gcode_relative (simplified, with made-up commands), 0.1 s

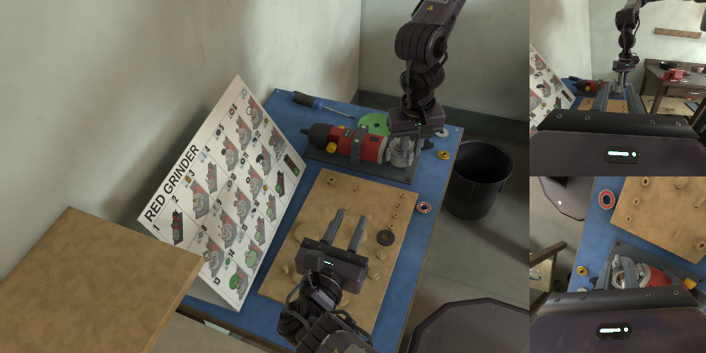R 373 -172 85, 0 0 -100, 88 48 0, 19. L 411 149 212, 0 -100 0, -100 0 0, 30. Base. Camera 268 613 898, 36 -55 -75, -90 -43 -12

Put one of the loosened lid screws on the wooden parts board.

T1 G91 G1 X0.0 Y0.0 Z0.0 A0.0 B0.0 C0.0 S15.1
